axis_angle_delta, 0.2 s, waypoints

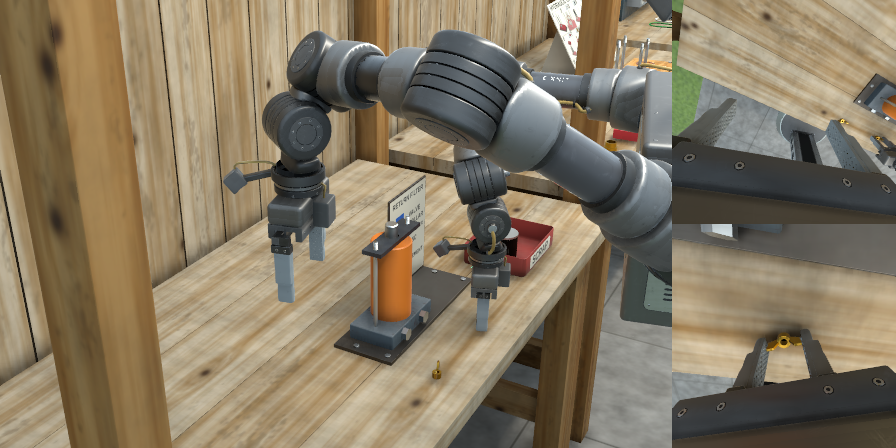R 368 -127 18, 0 0 -100, 14 -99 0, 39. L 549 333 330, 0 0 -100, 0 -100 0, 110. Base. Camera 165 1317 905, 29 -85 -43, -95 -31 -2

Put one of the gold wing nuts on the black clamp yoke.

right position: 0.9 0.3 6.0; rotation: 0.00 0.01 -1.00 14.2; gripper: 2.9
left position: 0.1 0.0 0.0
base: 0.0 0.0 0.0
